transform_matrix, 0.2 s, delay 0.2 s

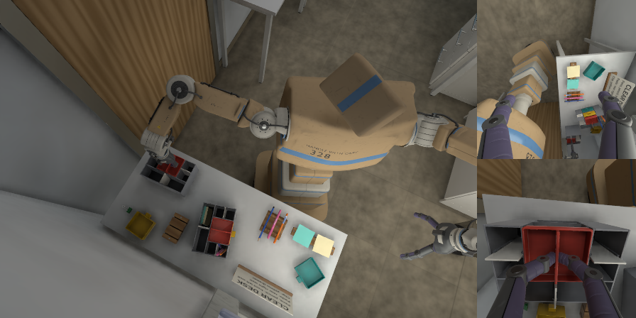R 94 -672 107, 2 0 -100, 37 93 1, 0, tips 0 -7 145, 0 6 146. L 370 211 384, -9 -27 -96, 90 -43 3, 126, tips 0 75 146, 0 -74 147. Base. Camera 440 -344 1316, -30 -2 -95, -6 100 0
right matrix: -0.930 0.367 0.015 0.094 0.367 0.930 0.002 -0.672 -0.013 0.007 -1.000 0.107; gripper: 0.000; thumb: 0.000 -0.007 0.145; index: 0.000 0.006 0.146
left matrix: 0.421 0.902 -0.094 0.370 0.862 -0.430 -0.267 0.211 -0.282 0.032 -0.959 0.384; gripper: 0.126; thumb: 0.000 0.075 0.146; index: 0.000 -0.074 0.147
base: 0.000 0.000 0.000

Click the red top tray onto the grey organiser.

right matrix: -0.930 0.367 0.013 0.096 0.367 0.930 0.011 -0.672 -0.008 0.015 -1.000 0.104; thumb: 0.000 0.028 0.119; index: 0.000 -0.041 0.101
left matrix: 0.421 0.902 -0.094 0.370 0.862 -0.430 -0.267 0.211 -0.281 0.032 -0.959 0.384
